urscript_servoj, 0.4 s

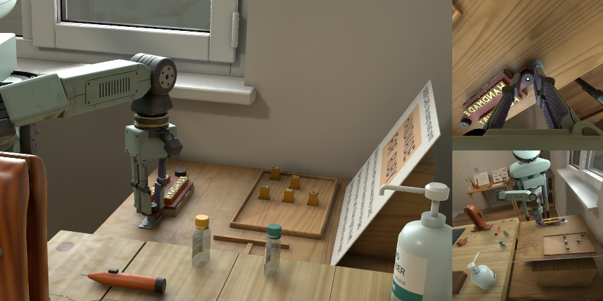R joints 86 108 -69 138 -63 89 107, 512 -57 45, 0 0 -100, -78 -62 0, 24. Torso joints 575. Base. Camera 635 -1395 585, 1 95 -31, 100 0 4
servoj([1.5061, 1.8902, -1.2073, 2.4164, -1.0947, 1.5592, 1.8670])
rq_move(204)
set_torso([0.575])
set_base([0.000, 0.000, 0.0000])

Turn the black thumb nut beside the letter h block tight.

servoj([1.5203, 1.9337, -1.2186, 2.4146, -1.0759, 1.5221, 2.6266])
rq_move(172)
set_base([0.000, 0.000, 0.0004])
